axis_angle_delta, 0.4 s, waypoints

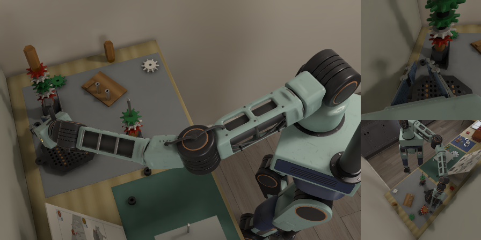R 799 209 862, 70 -31 -64, -41 -91 0, 32. Base. Camera 89 828 2111, 21 -52 -83, -93 -37 0

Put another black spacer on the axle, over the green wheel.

position: 2.8 -1.3 -3.0; rotation: 0.39 -0.52 0.76 0.2
